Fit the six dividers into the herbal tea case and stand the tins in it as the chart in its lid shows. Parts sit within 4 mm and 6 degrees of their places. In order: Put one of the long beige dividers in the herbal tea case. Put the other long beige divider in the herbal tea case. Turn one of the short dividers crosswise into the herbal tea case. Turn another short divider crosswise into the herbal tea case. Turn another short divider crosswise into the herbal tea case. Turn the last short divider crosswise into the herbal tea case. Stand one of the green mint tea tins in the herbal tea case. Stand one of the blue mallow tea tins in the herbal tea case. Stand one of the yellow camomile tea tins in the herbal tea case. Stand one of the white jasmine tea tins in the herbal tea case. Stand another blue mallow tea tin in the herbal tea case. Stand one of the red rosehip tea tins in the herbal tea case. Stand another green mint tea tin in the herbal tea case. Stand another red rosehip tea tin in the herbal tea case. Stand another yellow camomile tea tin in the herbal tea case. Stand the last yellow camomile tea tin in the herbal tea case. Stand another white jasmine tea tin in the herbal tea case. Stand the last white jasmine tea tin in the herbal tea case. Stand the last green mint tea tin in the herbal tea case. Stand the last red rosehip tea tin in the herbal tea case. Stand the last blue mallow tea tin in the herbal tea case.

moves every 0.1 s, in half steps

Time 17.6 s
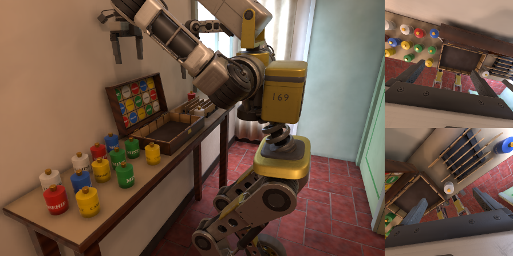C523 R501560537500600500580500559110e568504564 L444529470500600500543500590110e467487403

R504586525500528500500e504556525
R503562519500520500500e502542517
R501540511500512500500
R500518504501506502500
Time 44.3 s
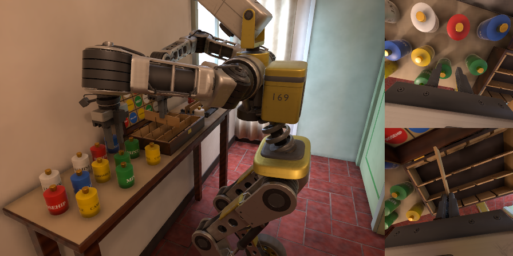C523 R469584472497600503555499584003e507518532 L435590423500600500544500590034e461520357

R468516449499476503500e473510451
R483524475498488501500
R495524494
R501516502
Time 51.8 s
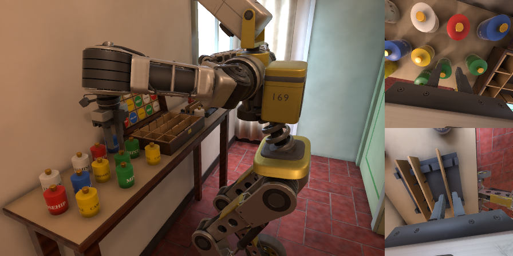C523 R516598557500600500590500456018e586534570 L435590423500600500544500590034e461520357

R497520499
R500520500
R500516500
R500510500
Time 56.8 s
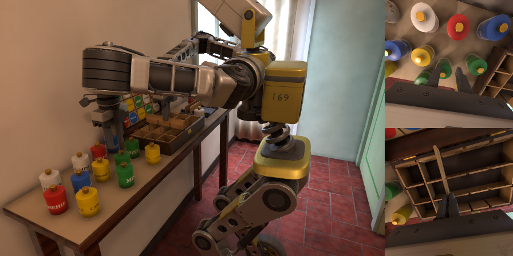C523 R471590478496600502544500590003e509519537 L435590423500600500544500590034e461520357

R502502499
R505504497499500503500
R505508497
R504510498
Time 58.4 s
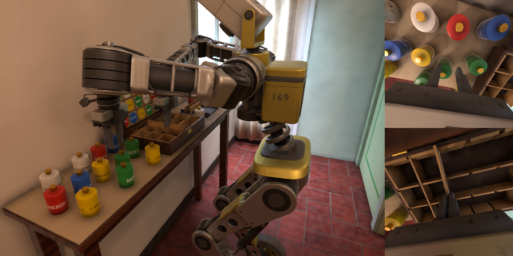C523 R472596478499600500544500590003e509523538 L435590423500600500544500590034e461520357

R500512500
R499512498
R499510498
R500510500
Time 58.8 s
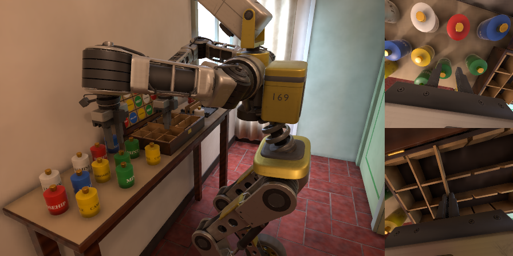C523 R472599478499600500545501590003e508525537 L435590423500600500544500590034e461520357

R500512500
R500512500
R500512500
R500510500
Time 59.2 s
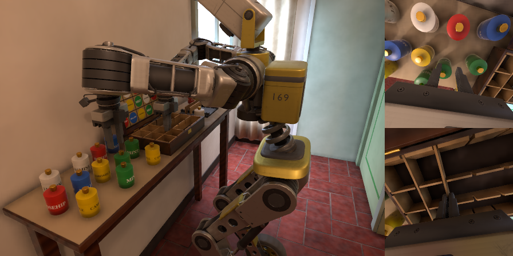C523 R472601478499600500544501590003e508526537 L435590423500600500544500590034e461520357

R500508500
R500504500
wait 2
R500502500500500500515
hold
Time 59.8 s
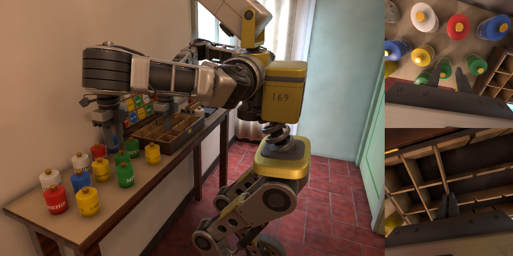C523 R472602478499600500545501590010e508527537 L435590423500600500544500590034e461520357

hold
hold
R500488500
R500464500
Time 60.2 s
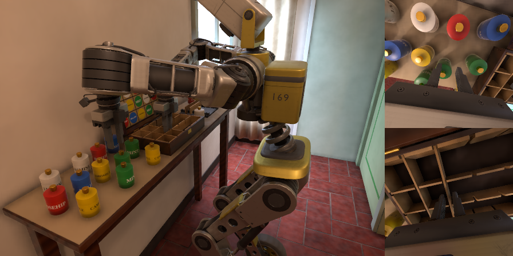C523 R472600478499600500544501590018e508526537 L435590423500600500544500590034e461520357

R504446513500506500500
R514446538500520500500
R521460559500530500500
R526482570499536498500e547484550
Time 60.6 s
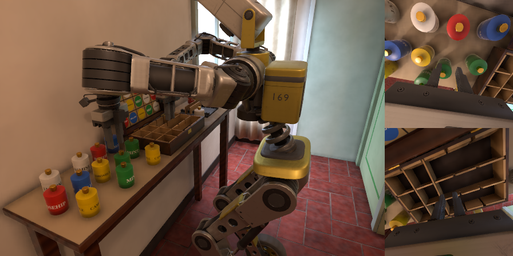C523 R475591486499600500558501581018e514521544 L435590423500600500544500590034e461520357

R528498573499538498500e552488550
R528502573500540500500
R528502573502540499500
R526502574502538499500
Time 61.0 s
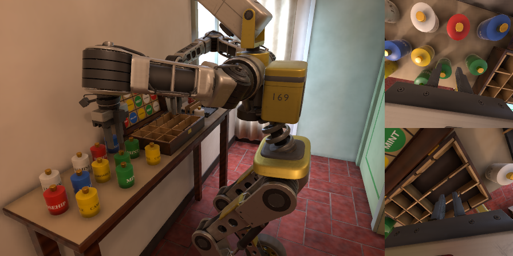C523 R481591502499600500579501561018e526519554 L435590423500600500544500590034e461520357

R526502574500538500500
R526502574500538500500
R528500573499538498500
R528500573499538498500
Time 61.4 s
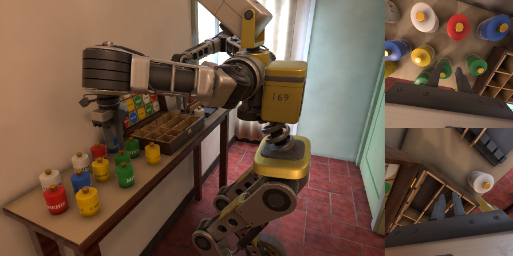C523 R487591518500600499593501536018e539521563 L435590423500600500544500590034e461520357

R526502574502538499500e562502525
R525502572502538499500
R525502572500540500500
R528502573500540500500
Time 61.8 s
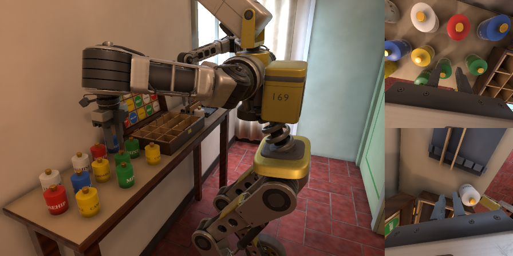C523 R492592534500600500600501507018e553522568 L435590423500600500544500590034e461520357

R526500574502538499500
R526500574502538499500
R526502574500538500500
R528502573500538500500
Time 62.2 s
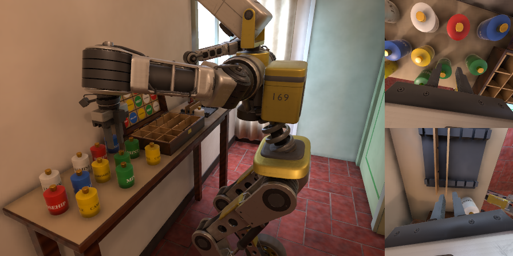C523 R498592550499600500598500479018e565526571 L435590423500600500544500590034e461520357

R527502572502538499500e543504501
R524504566502536499500
R517510552500528500500
R511522530500516500500
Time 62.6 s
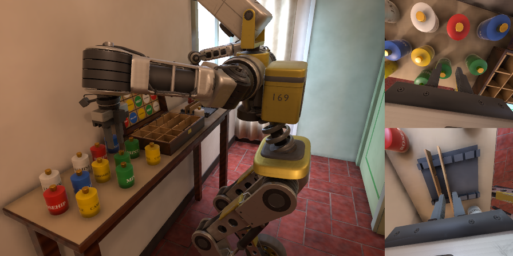C523 R502593562500600500591500458018e573528571 L435590423500600500544500590034e461520357

R504524512
hold
R500502500
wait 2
R500506500
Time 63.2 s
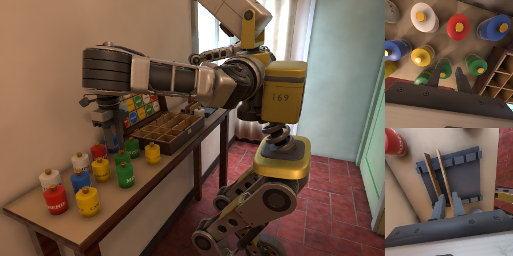C523 R503596563500600500590500456018e574529571 L435590423500600500544500590034e461520357

R500514500
R500520500
R500522500
R500520500
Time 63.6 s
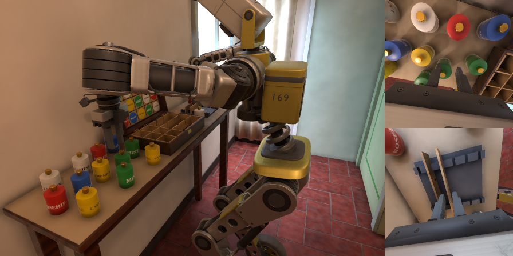C523 R503600564500600500590500456018e573530571 L435590423500600500544500590034e461520357

R498516501
R500510500
hold
hold
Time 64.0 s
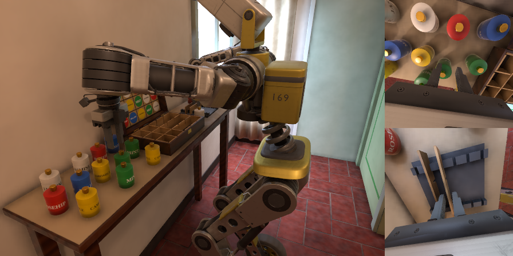C523 R503602563500600500590500456018e573530571 L435590423500600500544500590034e461520357

hold
R500500500500500500482
hold
hold
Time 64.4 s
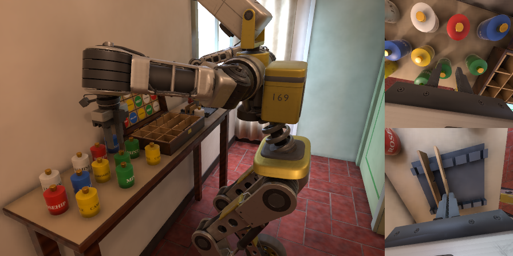C523 R503602563500600500590500456003e573530571 L435590423500600500544500590034e461520357

hold
R500492500
R500478500
R496464493500494500500
R490456476500484500500
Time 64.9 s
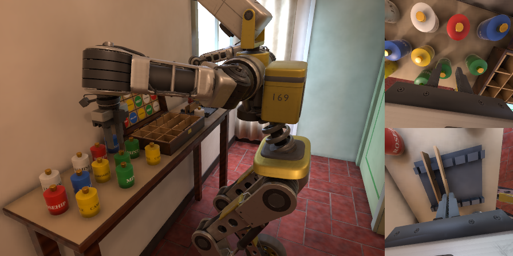C523 R503598563500600500590500457003e573529571 L435590423500600500544500590034e461520357

R486458458500474500500
R481468449502468499500
R480476443500464500500
R479482441500464500500e464478496
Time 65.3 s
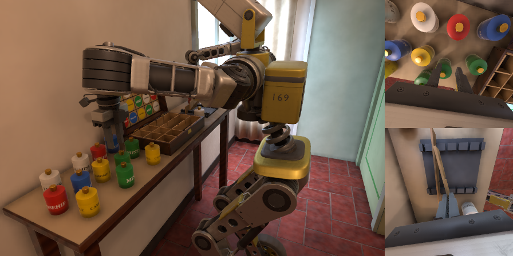C523 R499590553500600501598500479003e568526571 L435590423500600500544500590034e461520357

R479484441500464500500
R479486441500464500500
R478488442500464500500
R479488441501464502500
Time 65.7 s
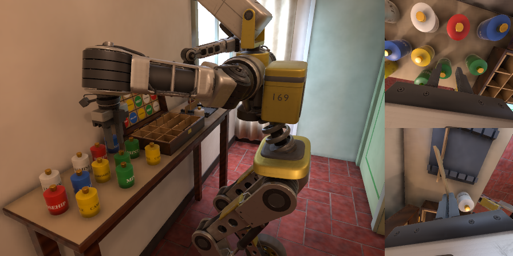C523 R495587540500600501600500506003e560522569 L435590423500600500544500590034e461520357

R479488441501464502500
R479488441500464500500
R479488441500462500500e451480482
R479490441500462500500
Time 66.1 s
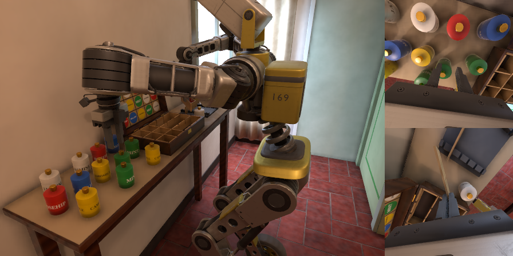C523 R490585527499600502595501533003e550519567 L435590423500600500544500590034e461520357

R479488441501464502500
R479488441501464502500
R479490441502464499500
R478490442502464499500
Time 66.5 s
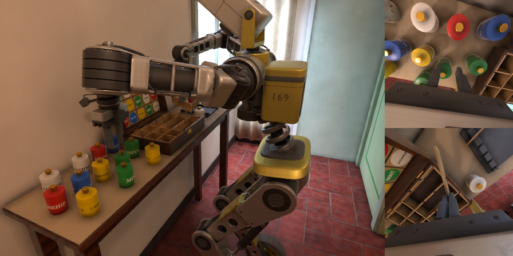C523 R486582514498600503582500557003e539516562 L435590423500600500544500590034e461520357

R478492442500464500500
R480492443500464500500e456488470
R480496443501464502500e457488468
R479500441501464502500
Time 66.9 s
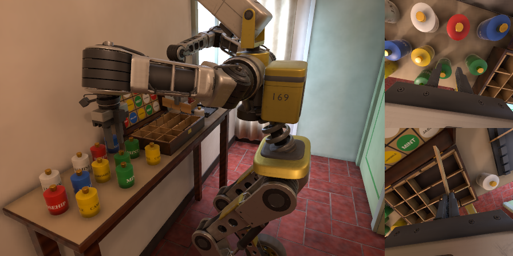C523 R481581502497600503564500577003e529514555 L435590423500600500544500590034e461520357

R480512443500466500500
R482526451500470500500
R487534466501478502500
R495534485
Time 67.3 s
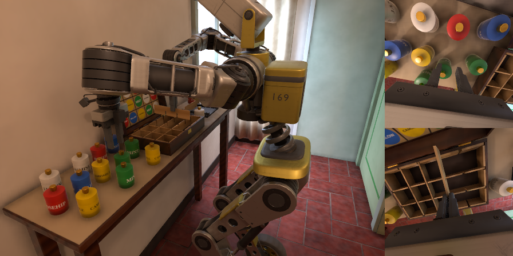C523 R478585492496600503545499589003e520516548 L435590423500600500544500590034e461520357

R498526496498498501500
R500516500
R501506502500500500500
R500502500
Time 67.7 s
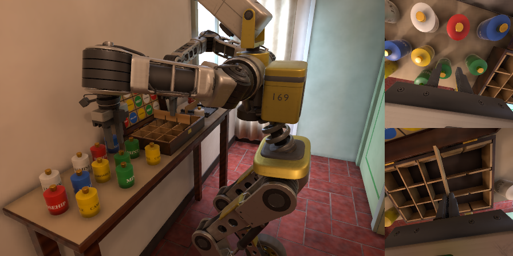C523 R477589491496600502544500590003e519518548 L435590423500600500544500590034e461520357

R500500500
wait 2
R502502499
R505504497
R507508496
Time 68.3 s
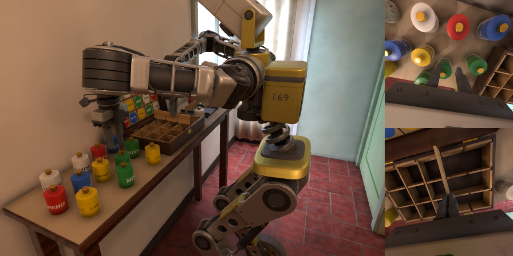C523 R478590491496600502544500590003e519519548 L435590423500600500544500590034e461520357

R504510498
R500510500
R502508499
hold
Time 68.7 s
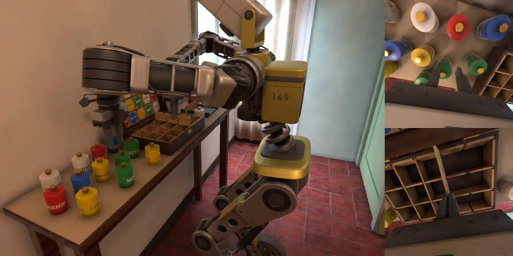C523 R478592491496600502545500590003e518520548 L435590423500600500544500590034e461520357

R502504499499500498500
R500506500498500496500
R498508501498500496500
R499510503498500496500
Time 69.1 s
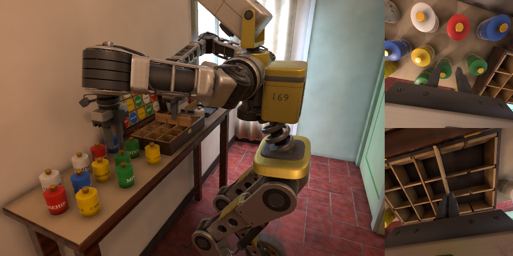C523 R479593490498600501544500590003e518521548 L435590423500600500544500590034e461520357

R498510501498500496500
R500510500
R500510500
R500512500
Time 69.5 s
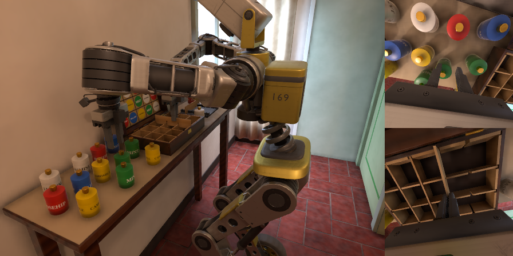C523 R479595491499600500544500590003e518522548 L435590423500600500544500590034e461520357

R500512500
R500510500
R500510500
R500512500
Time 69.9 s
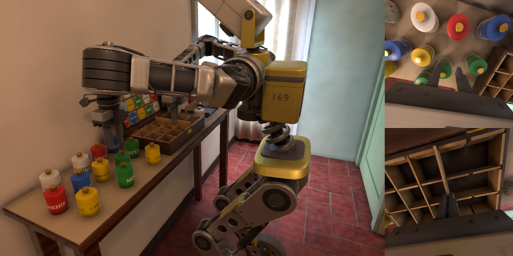C523 R479597491499600500544500590003e517523548 L435590423500600500544500590034e461520357

R500512500
R500510500
R500510500
R500512500e496502496
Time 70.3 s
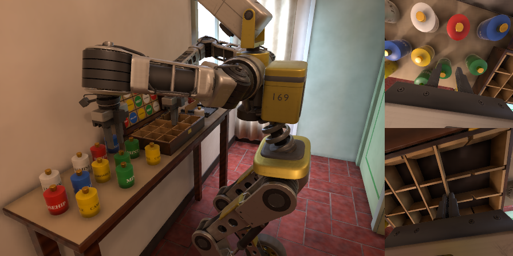C523 R479600491499600500544500590003e517525548 L435590423500600500544500590034e461520357

R500512500e496502496
R500510500e500498500
Re499500498
hold
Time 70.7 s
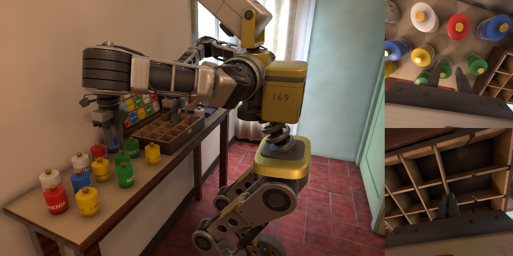C523 R479602491499600500545500590003e516525548 L435590423500600500544500590034e461520357

hold
R500502500500500500515
hold
hold
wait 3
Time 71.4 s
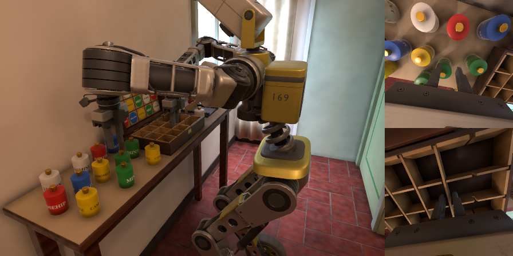C523 R479602491500600500545500590018e516525548 L435590423500600500544500590034e461520357

R500494500
R500472500
R501450506500504500500
R506446526500516500500
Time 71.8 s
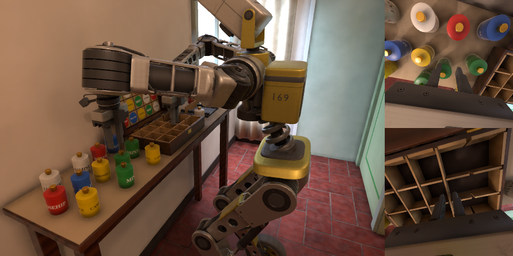C523 R479597491499600500545500589018e518522549 L435590423500600500544500590034e461520357

R511454548500528500500
R514474560500536500500
R516494564499538498500
R517502565499538498500
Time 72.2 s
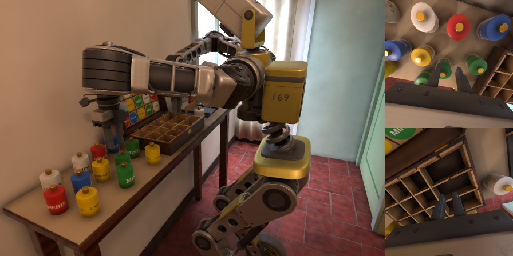C523 R481591503500600500566500575018e527520556 L435590423500600500544500590034e461520357

R515502566500538500500
R515502566500538500500e550498529
R517502565500538500500
R517502565502538499500
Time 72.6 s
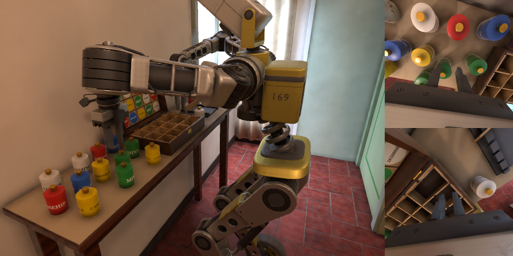C523 R485591517500600500584500554018e539520563 L435590423500600500544500590034e461520357

R517502565502538499500
R514500564500538500500
R514500564500540500500
R515502566500540500500
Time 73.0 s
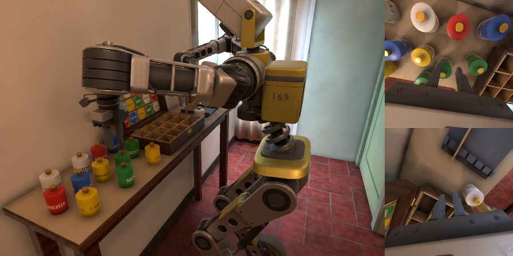C523 R488591531500600500596500527018e549522567 L435590423500600500544500590034e461520357

R517502565500538500500
R517502565502538499500e540502509
R516502564502538499500
R514500564500538500500
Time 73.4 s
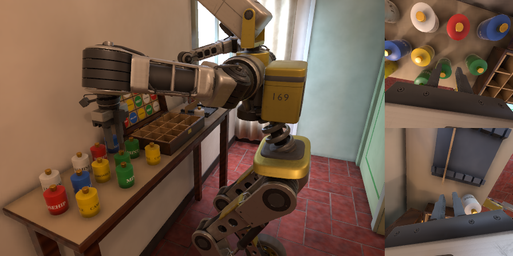C523 R492592545500600500600500499018e558523570 L435590423500600500544500590034e461520357

R515500566500538500500
R515502566500538500500
R516502564500538500500
R516504559502536499500
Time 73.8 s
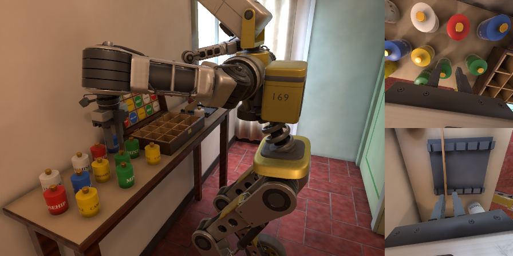C523 R495592559500600499595500470018e566526571 L435590423500600500544500590034e461520357

R513508552502530499500
R507518532500518500500
R503524514500508500500
R502518504
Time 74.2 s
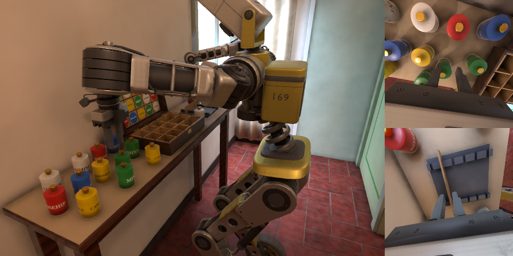C523 R497595567500600500590500456018e568528571 L435590423500600500544500590034e461520357

R500506500
hold
hold
R500506500
R499514498
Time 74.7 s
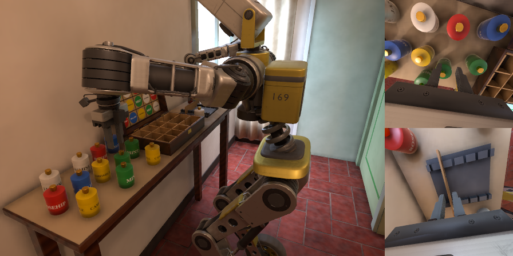C523 R497596567500600500590500456018e568528571 L435590423500600500544500590034e461520357

R499520498
R498522501e493496499
R498520501e496500500
R498516501e496502500
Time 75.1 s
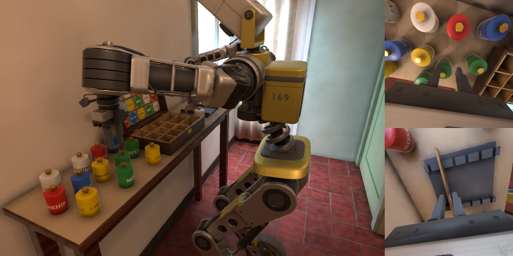C523 R497601567500600500590500456018e567529571 L435590423500600500544500590034e461520357

R500510500
hold
hold
hold
R500500500500500500482
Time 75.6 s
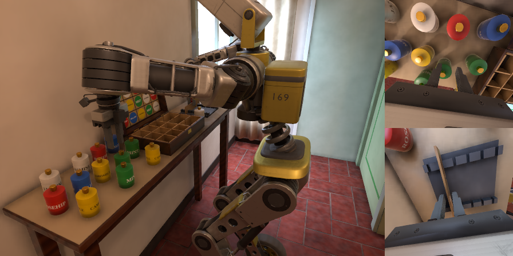C523 R497602567500600500590500456018e566529571 L435590423500600500544500590034e461520357

hold
hold
hold
R500492500
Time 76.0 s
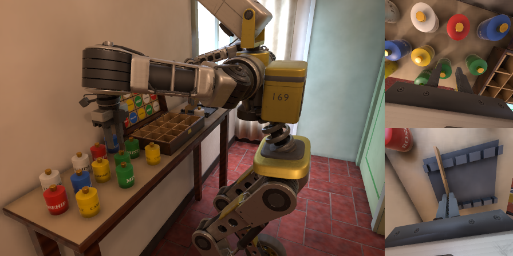C523 R497602567500600500590500456003e566529571 L435590423500600500544500590034e461520357

R500478500
R501460493500496500500
R501444479500488500500
R501444466500478500500
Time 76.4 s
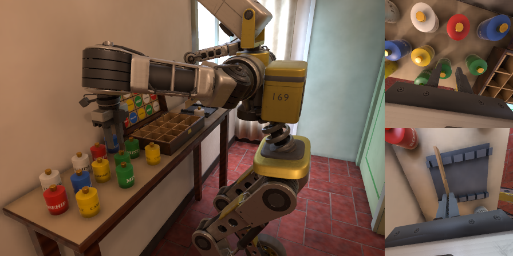C523 R497592564500600500592500461003e568527571 L435590423500600500544500590034e461520357

R501460453500468500500
R502478445500464500500
R503486443502464499500
R503492443503464501500
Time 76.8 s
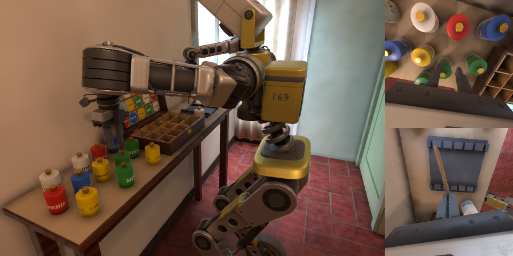C523 R497587552500600501599500487003e567525571 L435590423500600500544500590034e461520357

R503496443501464502500
R501496444500464500500e482486496
R496496444500462500500
R495496445500462500500
